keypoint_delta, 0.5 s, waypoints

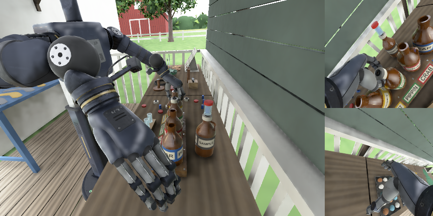R -51 236 192, 0 100 0, 76 0 -65, 96, tips 15 -26 115, 21 120 115, 4 120 116, -13 121 113, -28 116 93. L 43 353 738, 0 100 0, -89 0 46, 34, tips 15 -23 124, 24 -72 125, 6 -72 125, -10 -40 63, -21 -39 57. Base. Camera 583, -3 48 88, 100 6 0

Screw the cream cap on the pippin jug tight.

R500500500t500500500i500500500r500500500l500501499 L501499500527500509471500491t504463486i498520495m499520493r500500495l500499496 B500500500
